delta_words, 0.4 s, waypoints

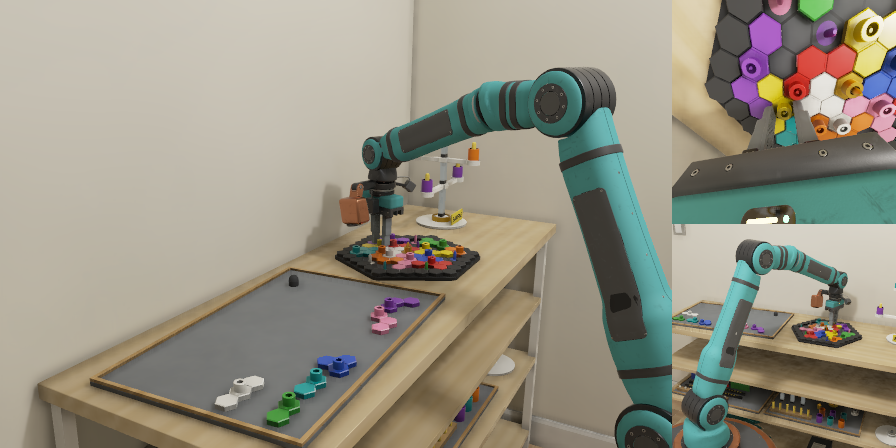R 116 478 1607, 0 100 -1, 66 0 -76, 25. Camera 511, 0 26 97, 100 0 0

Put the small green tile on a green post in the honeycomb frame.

R left 8 up 37 near 35 tipaway 0 open 10
